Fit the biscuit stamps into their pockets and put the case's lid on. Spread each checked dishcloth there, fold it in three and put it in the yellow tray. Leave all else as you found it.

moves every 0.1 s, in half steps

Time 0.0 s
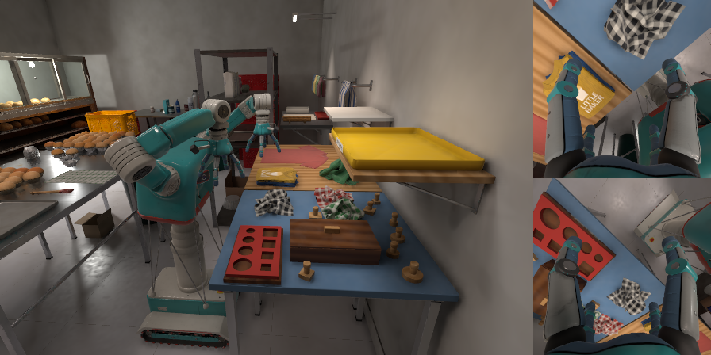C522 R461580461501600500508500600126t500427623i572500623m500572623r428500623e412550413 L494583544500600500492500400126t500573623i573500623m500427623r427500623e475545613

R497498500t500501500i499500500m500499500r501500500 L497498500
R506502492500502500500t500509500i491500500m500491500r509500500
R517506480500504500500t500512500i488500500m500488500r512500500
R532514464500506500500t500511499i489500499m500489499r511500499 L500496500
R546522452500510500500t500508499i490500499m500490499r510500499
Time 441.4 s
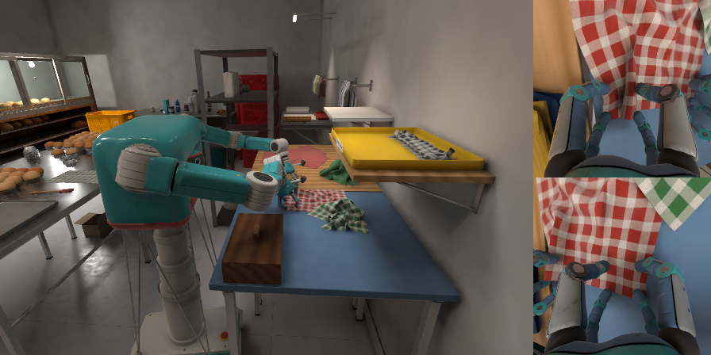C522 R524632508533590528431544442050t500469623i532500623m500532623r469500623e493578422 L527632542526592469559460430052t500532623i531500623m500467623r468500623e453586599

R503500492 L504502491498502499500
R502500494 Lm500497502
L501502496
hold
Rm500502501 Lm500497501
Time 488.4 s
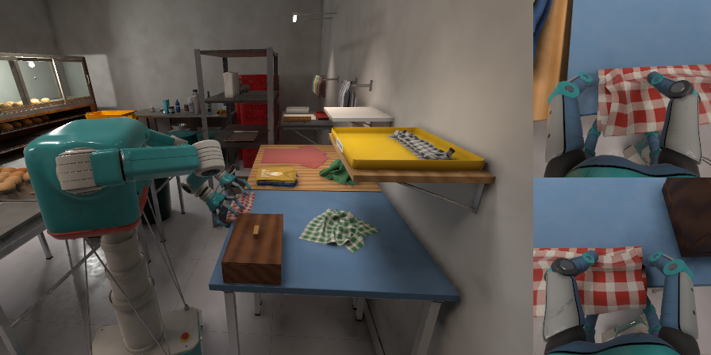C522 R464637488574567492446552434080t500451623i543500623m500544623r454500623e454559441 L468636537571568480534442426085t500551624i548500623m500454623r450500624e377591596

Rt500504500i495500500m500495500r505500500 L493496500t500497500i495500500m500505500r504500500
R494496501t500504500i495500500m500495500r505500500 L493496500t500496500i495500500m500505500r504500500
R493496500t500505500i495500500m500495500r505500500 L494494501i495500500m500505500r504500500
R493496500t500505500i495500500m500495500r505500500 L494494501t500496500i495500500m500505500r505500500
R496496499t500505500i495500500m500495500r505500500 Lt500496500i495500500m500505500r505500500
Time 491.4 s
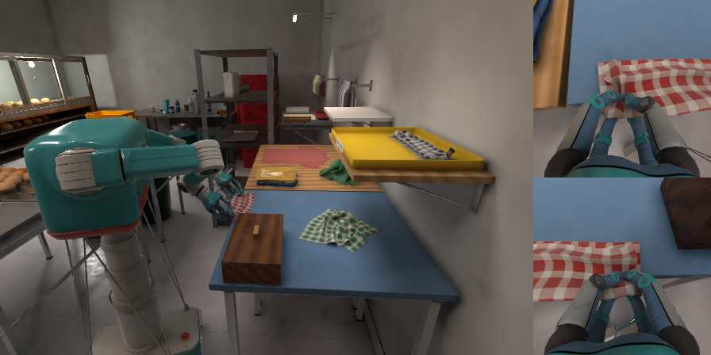C522 R460636489574567492446553434004t500492625i509500625m500509625r491500624e453560443 L464636538571567480534442426007t500510625i512500625m500490627r489500626e374591598

Rt500534471i457500455m500455453r541500457 Lt500478486i469500480m500537479r530500479
Rt500533472i457500456m500456454r540500458 Lt500469476i458500463m500549460r540500461
L498500499t500466471i456500455m500552450r543500454
Rr540500459 Lm500551449r542500455
Lt500467472
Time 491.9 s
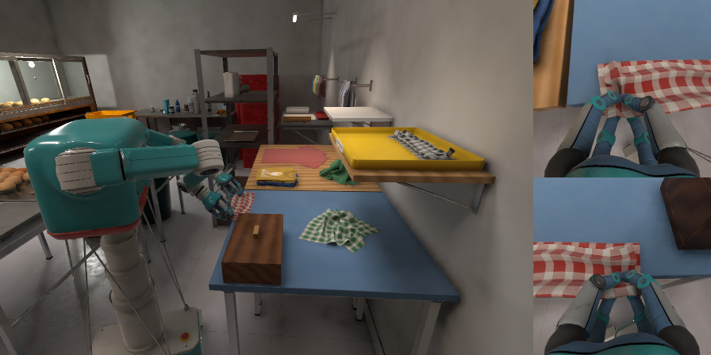C522 R460636489574566492446553434003t500493624i508500624m500509625r491500624e453560443 L464635537571567480534442426003t500508624i510500625m500493628r491500625e374591598

R498498499 L499500502
R498492499 L500494500
R501484498 L500484500500500503500
R503476500500502500500 L501474498
R504470498 L504468498
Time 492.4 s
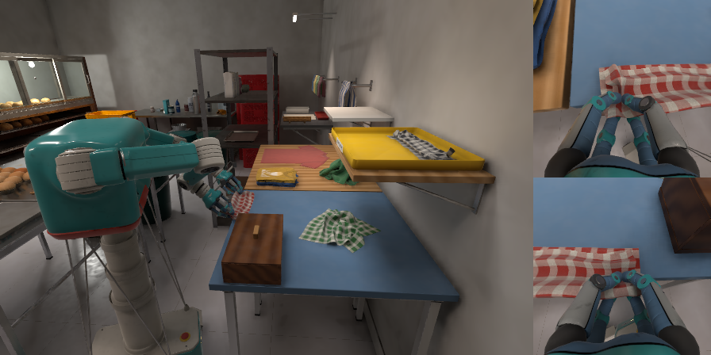C522 R461632489574567492446553435003t500493624i507500624m500509625r491500624e454558442 L465632537570568480535443426003t500508624i510500625m500493628r491500625e375589598

R504466498 L505464496
R504466498502500501500 L505464496499502502500
R505466496 L505466496
R507466498 L505466496500500500500
R505466496 L505468496
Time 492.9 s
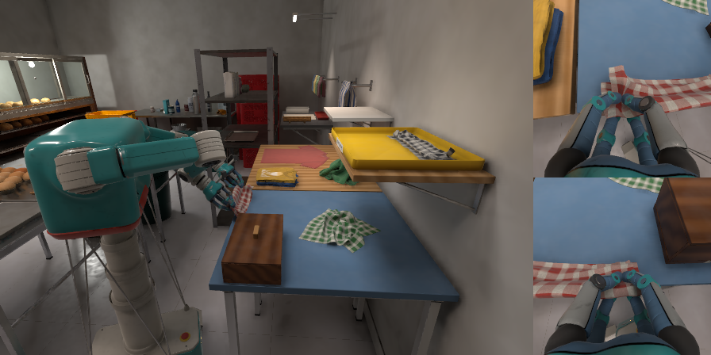C522 R463624488574567492445553435003t500493624i507500624m500509625r491500624e455552439 L466623536570569479535442426003t500508624i510500625m500493628r491500625e378585599

R506466495 L508466496e514480501
R506468495 L508466496e514478501
R505470496 L505468496e512482501
R504474498 L502476497
R504480498 L501482498
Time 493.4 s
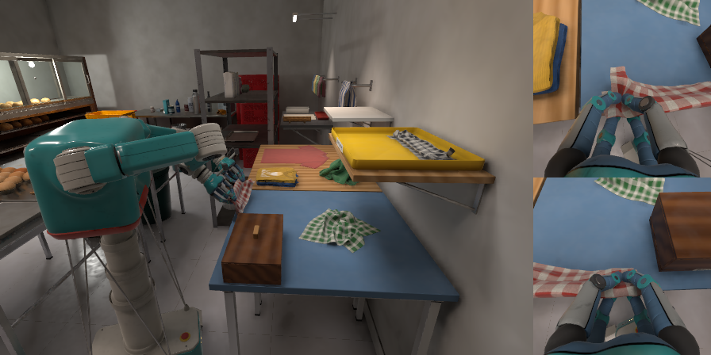C522 R464616487574567492445553435003t500493624i507500624m500509625r491500624e457546437 L468616536570569479535442426003t500508624i510500625m500493628r491500625e381580600

R501490498 L501490498
hold
hold
hold
hold
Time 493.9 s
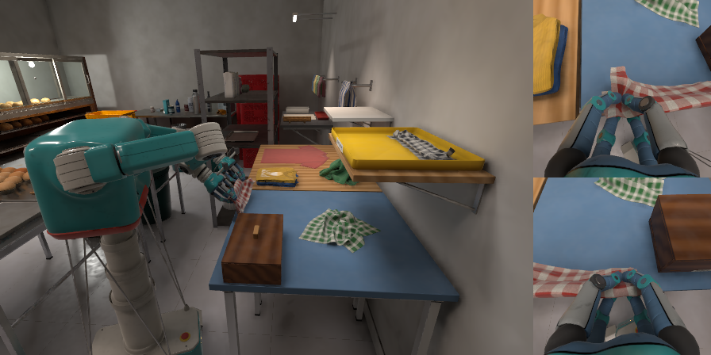C522 R465616487574567492445553435003t500493624i507500624m500509625r491500624e457545436 L468616535570569479535442426003t500508624i510500625m500493628r491500625e382580600

hold
hold
hold
hold
hold
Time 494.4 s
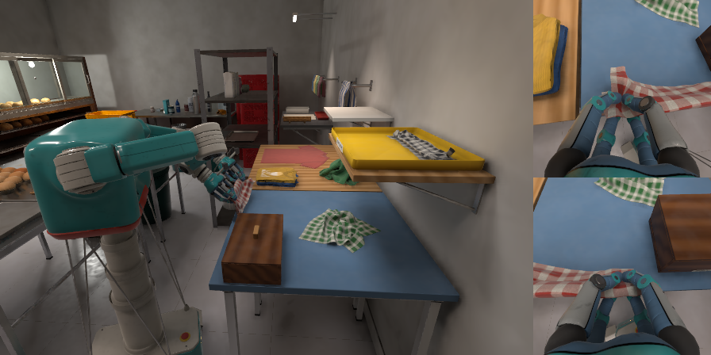C522 R465616487574567492445553435003t500493624i507500624m500509625r491500624e457545436 L468616535570569479535442426003t500508624i510500625m500493628r491500625e382580600

hold
hold
hold
R504484495500498500500 L501482496501498498500
R508468489498496499500 L503468490501496498500
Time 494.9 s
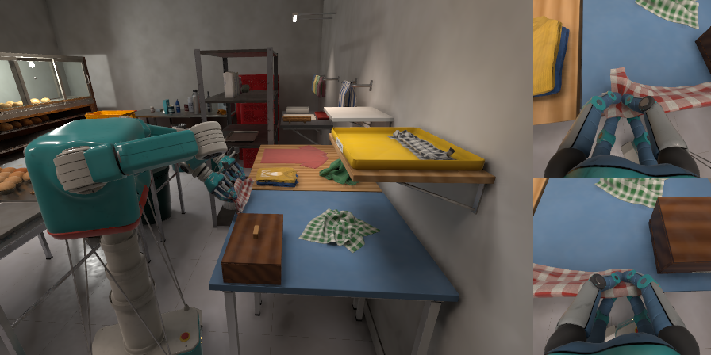C522 R465614487574567493446553434003t500493624i507500624m500509625r491500624e457545436 L469613535570568480535442426003t500508624i510500625m500493628r491500625e382579599

R514450481500492497500 L504450481500494497500
R521440476500490497500 L504440475500492497500
R523436477500490497500 L505434474500490497500
R523434477500490497500e506444449 L505434474498490496500
R521434476500490497500e503448450 L504436475498490496500
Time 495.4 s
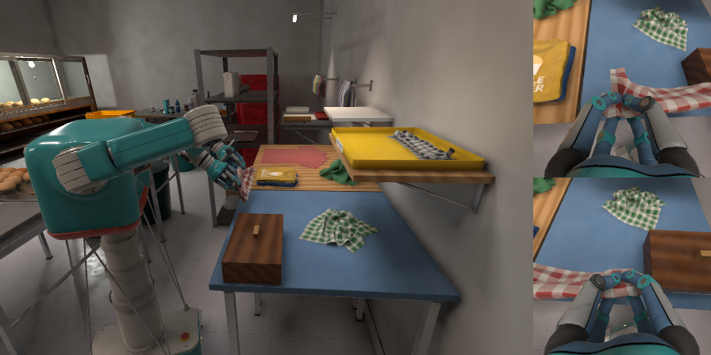C522 R471598481576565500454554429003t500493624i507500624m500509625r491500624e459532424 L470598529574566485539441430003t500508624i510500625m500493628r491500625e390575596

R521434476501490496500e501452446 L505436476501490496500
R523436477501488496500e499458444 L508436473501492496500
R524436475500488497500e496460442 L506436472500490497500
R526436472500488497500e494460435 L507436470498488496500
R529440469501486496500e493468430 L507440468499488494500
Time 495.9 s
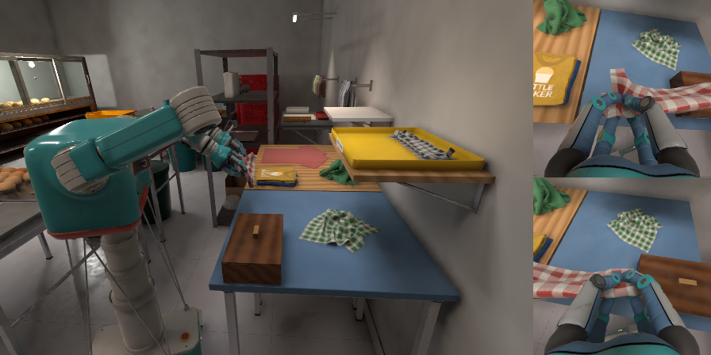C522 R479581474578562509464555425003t500493624i507500624m500509625r491500624e459520408 L473581521577563493544439434003t500508624i510500625m500493628r491500625e401568589

R529442469501486496500e492474428 L507442468499488494500
R530444467501486496500e488476426 L508444466499488494500
R531444469501484496500e484478425 L508444466499486494500
R530444467501486496500 L508446466499486494500
R523456473500488497500 L506456472500490497500
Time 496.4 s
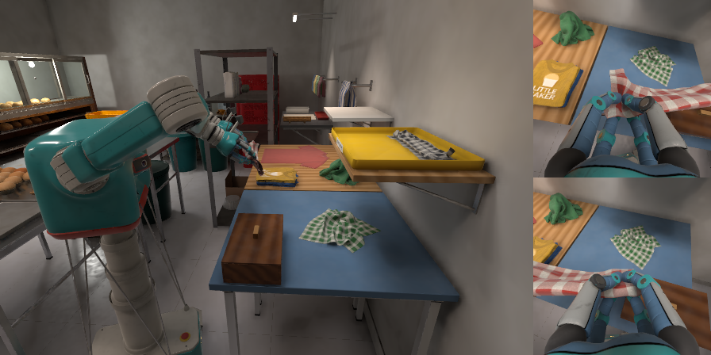C522 R487566465578559520477557421003t500493624i507500624m500509625r491500624e455514388 L475566512580560501548436440002t500508624i510500625m500493628r491500625e412560578

R516468482500492497500 L503466480500492497500
R509482492501496498500 L500480490
R501492498500498500500 L500492497
hold
hold
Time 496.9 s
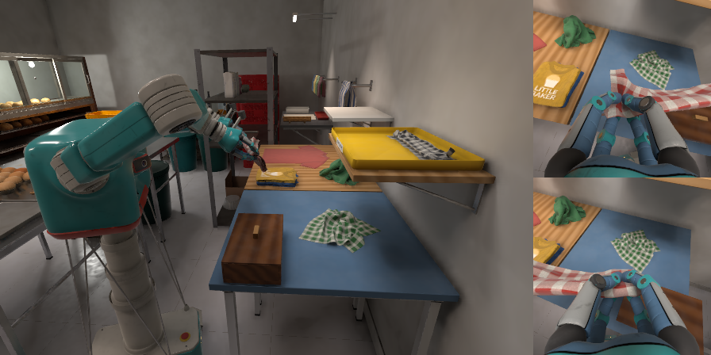C522 R489564464578559522480557420003t500493624i507500624m500509625r491500624e453513382 L476563511581559503550435442002t500508624i510500625m500493628r491500625e415557574

R498496499
R498494499 L497496500
R498486499e508510496 L497488500e498484503
R497474500e515514494 L498474499e496470502
R498464499e516506495 L498460499e496462502
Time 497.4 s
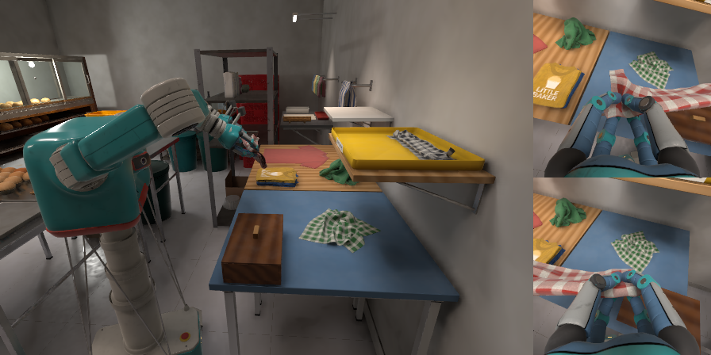C522 R489560464578559522480557420003t500493624i507500624m500509625r491500624e455514382 L476560510581559503549435442002t500508624i510500625m500493628r491500625e415553575

R498454499e514496495 L497452500e497456500
R497446500e511490496 L497448500e497452500
R497448500e507486498 L498450499e497454500
R498462499e506484499 L498460499e497462500
R498464499e506482499 L497462500e497464500
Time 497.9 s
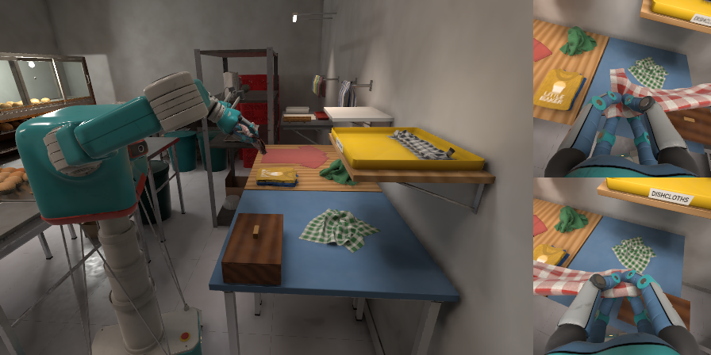C522 R489548464578559522479557420003t500493624i507500624m500509625r491500624e457511381 L476547511581559503549436442002t500508624i510500625m500493628r491500625e414541574

R497458500e506478499 L497460500e497462500
R497456500e504476501 L498456499e497460500
R497458500e504478501 L498458499e497460500
R498462499e506480499 L498460499e497462500
R498458499e506478499 L499458502e497460500
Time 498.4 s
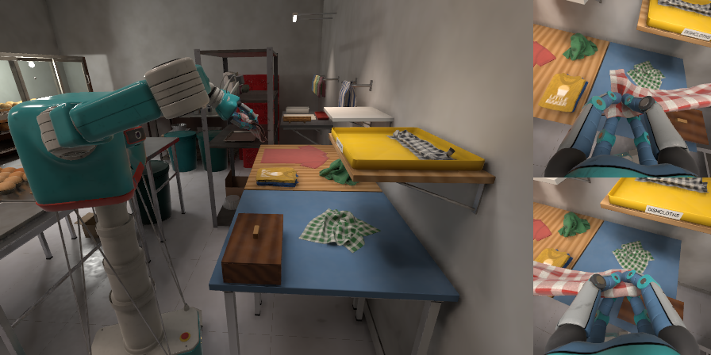C522 R489537464578559522479557420003t500493624i507500624m500509625r491500624e459505381 L476536511581559503549435442002t500508624i510500625m500493628r491500625e413530574

R498456499e504474501 L497456500e497458500
R497456500e504476501 L497454500e497456500
R497456500e504480501 L498456499e499458502
R498460499e504484501 L498460499e499464502
R498466499e506486502 L498466499e499468502
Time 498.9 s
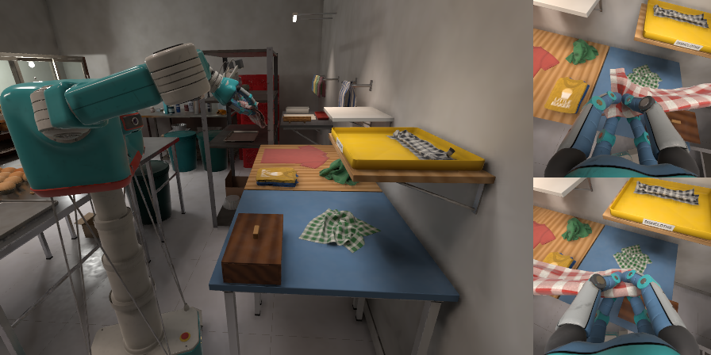C522 R489526464578559522479557420003t500493624i507500624m500509625r491500624e460499381 L476526511581559503549435442002t500508624i510500625m500493628r491500625e413518574

R498474499e506490502 L498474499e499472502
R497484500e506502502 L498486499e499484502
R497494500e504510505
hold
L497496500
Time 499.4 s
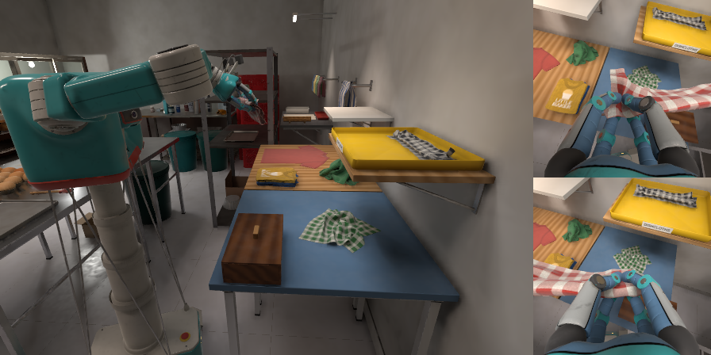C522 R489524464578559522479557420003t500493624i507500624m500509625r491500624e461499382 L476524511581559503549435442002t500508624i510500625m500493628r491500625e413515575

hold
hold
hold
hold
hold
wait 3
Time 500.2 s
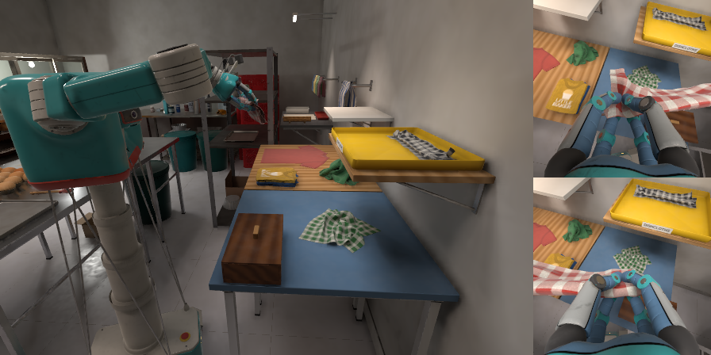C522 R489524464578559522479557420003t500493624i507500624m500509625r491500624e461499382 L476523511581559503549435442002t500508624i510500625m500493628r491500625e413515575

B507500500
B522500500
R506500502 B535500500
B541500499
B539500499
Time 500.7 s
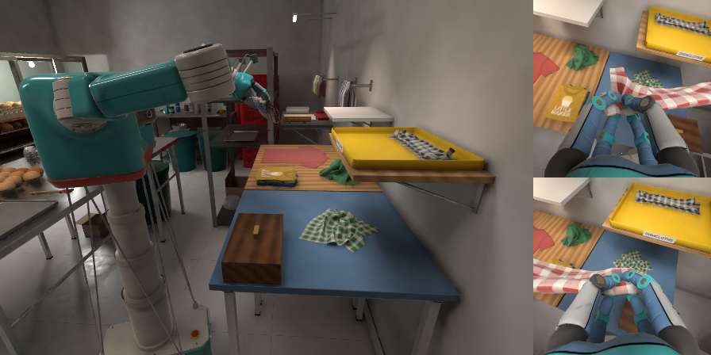C522 R503524468578559522479557420003t500493624i507500624m500509625r491500624e474499385 L489524515581559503550436442002t500508624i510500625m500493628r491500625e426515578

B530500499
B515500498
B509500491
B516500477
L503498500 B526499459
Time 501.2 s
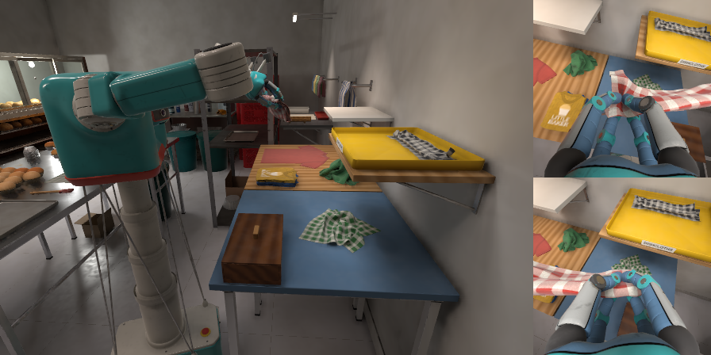C522 R510522467579558520477557421003t500493624i507500624m500509625r491500624e482499385 L498522514581558501547435440002t500508624i510500625m500493628r491500625e439514580

R514506498 L516504499 B534498446
R508502496 B540498435
L497496498 B543496433
L497496498 B544493442
B542491451
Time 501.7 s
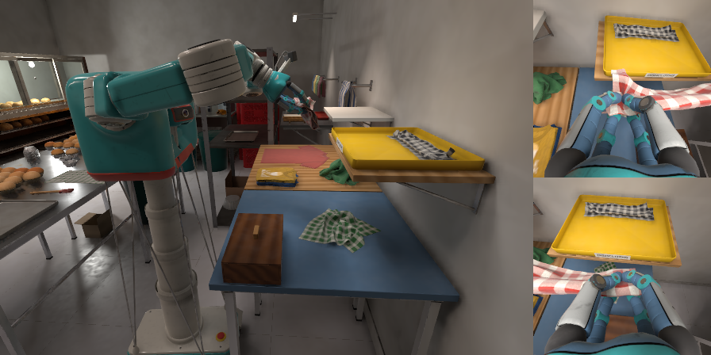C522 R528523438581559499458557429003t500493624i507500624m500509625r491500624e478499367 L529523487579559480531435430002t500508624i510500625m500493628r491500625e487514566

B537491462
B529489478
R492494504 L492494504 B519487496
R492494504 L492494504 B508486512
hold
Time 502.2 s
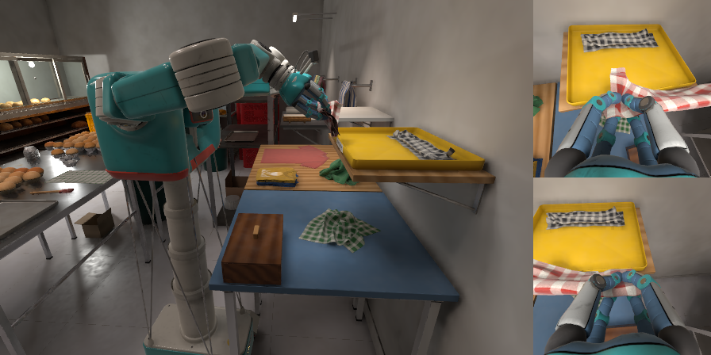C522 R538524424580559490450557435002t500493624i507500624m500509625r491500624e479499360 L544524472575559472523436427002t500508624i510500625m500493628r491500625e511514556

hold
hold
hold
hold
hold
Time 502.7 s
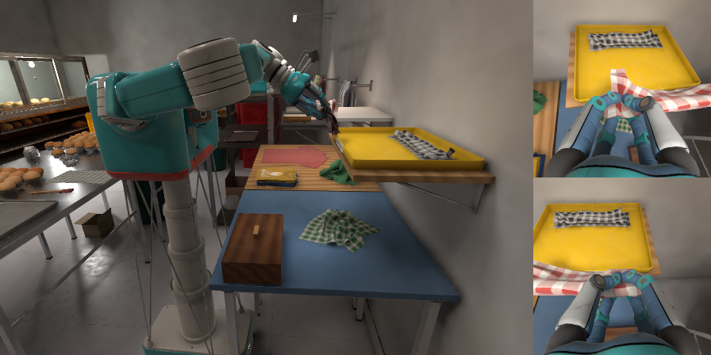C522 R538524426580559491451557434002t500493624i507500624m500509625r491500624e481499360 L544523474576559472524435427002t500508624i510500625m500493628r491500625e509515557

hold
hold
hold
B500500500
hold
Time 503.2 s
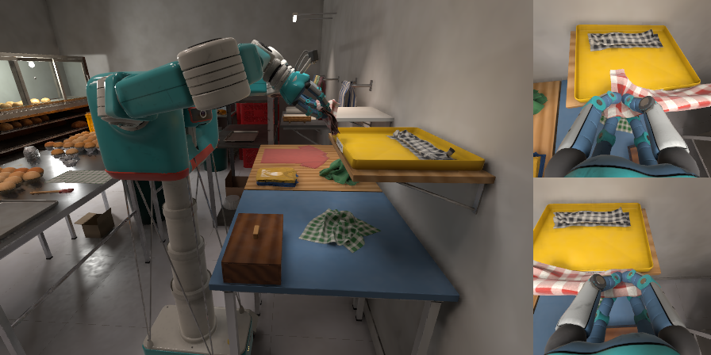C522 R538524426580559491451557434002t500493624i507500624m500509625r491500624e480499360 L543523474576559472524435427002t500508624i510500625m500493628r491500625e509515557

hold
R507498500 L507498500
R523498500 L523498500
R538498499500500497500 L537500501500498497500
R550498500 L547498498501498496500
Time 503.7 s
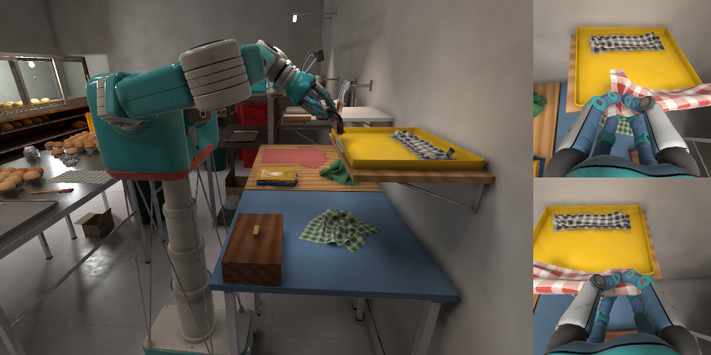C522 R543524426581558490451557434002t500493624i507500624m500509625r491500624e481500361 L548524474577558473524435428002t500508624i510500625m500493628r491500625e509515557

R556500499500500497500 L552498497501498496500
R558500499501498496500 L554498498501498496500
R558498499 L556500499
R556498499500500497500 L554498498501498496500
R556498499501500496500 L553498500
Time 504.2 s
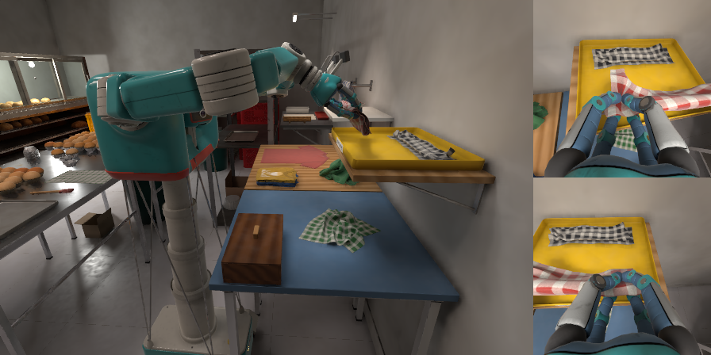C522 R559524425582556491453558434002t500493624i507500624m500509625r491500624e484502365 L564524473579556475523435428002t500508624i510500625m500493628r491500625e510515555

R557498501 L553500500501498496500
R557498498500500497500 L554500498
R558498499499500494500 L554498498501500496500
R557498501 L554498498501498496500
R556500499500498497500 L554500498501498496500
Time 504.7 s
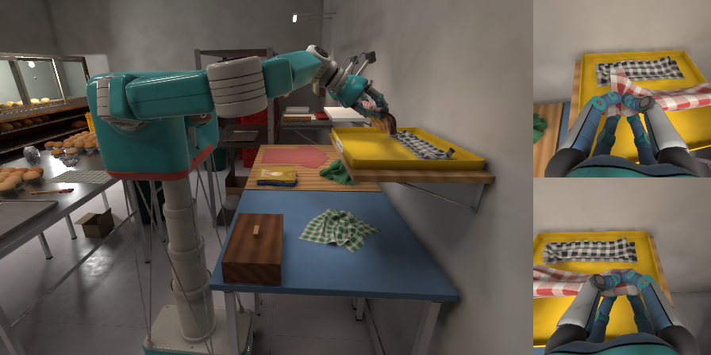C522 R576525425584554491454559434002t500493624i507500624m500509625r491500624e488504372 L580524473581554477522435427002t500508624i510500625m500493628r491500625e510515550

R555504497501498496500 L554504495501500496500
R554510495501500496500 L552510497501500496500
R554514495501500496500 L554514495498500496500
R554514495499500494500 L554516495498500496500
R544524495500500497500 L544524495
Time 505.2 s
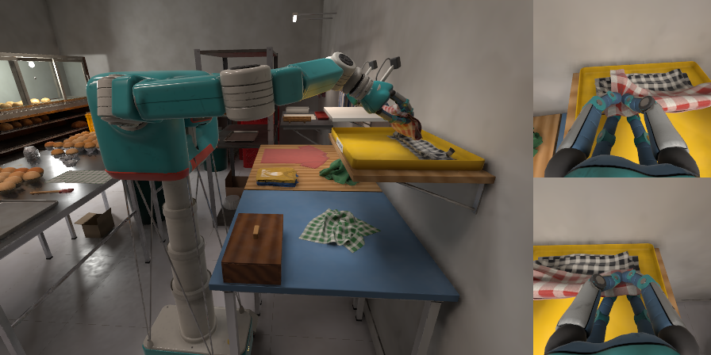C522 R592528424586551491457561433002t500493624i507500624m500509625r491500624e492508381 L595528472583551477521434428002t500508624i510500625m500493628r491500625e511516543

R530536497 L528534496
R513536500 L513536500
R502528501500500500500 L502530501500500500500
R496516502 L497518500
R496504499 L496504499
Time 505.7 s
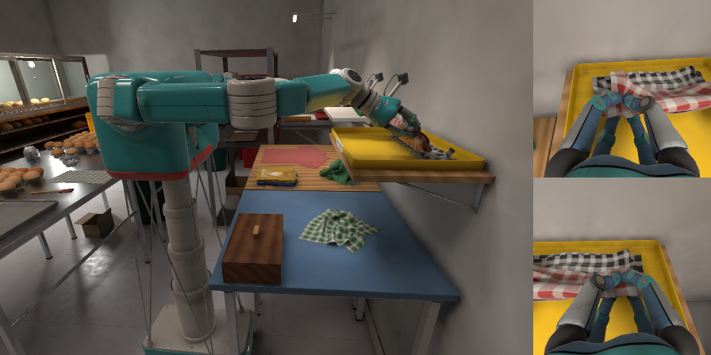C522 R596537423585551491457561433002t500493624i507500624m500509625r491500624e493512384 L600537471583551477520434428002t500508624i510500625m500493628r491500625e510520540

hold
hold
hold
hold
R497494500
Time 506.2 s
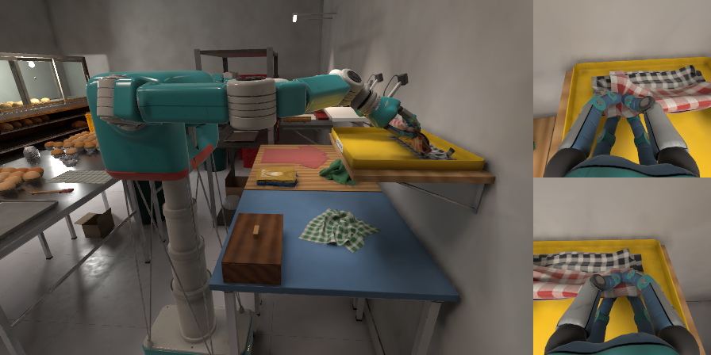C522 R596537423585551491457561433002t500493624i507500624m500509625r491500624e493513383 L600537471583551477521434428002t500508624i510500625m500493628r491500625e510520540

L497494500
R496494502
hold
hold
R498496499 L497496500
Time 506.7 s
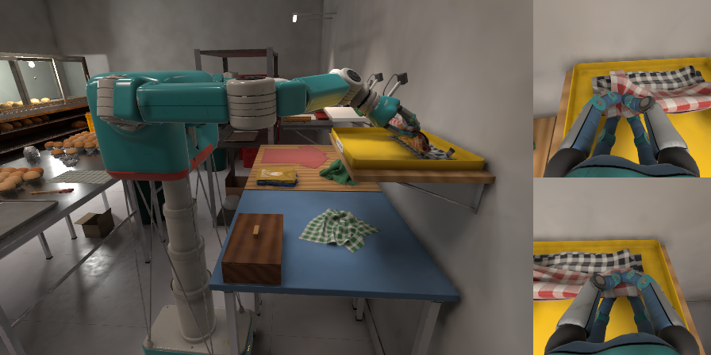C522 R596537423585551491457561433002t500493624i507500624m500509625r491500624e493512383 L600537471583551477521434428002t500508624i510500625m500493628r491500625e510520540

R497498500 L494498501
R494502501500500503500 L492502501502500501500
R489506502 L489506502500500503500
R484510501500500503500 L486510502501500506500
R480514500501500506500 L482514504501498506500
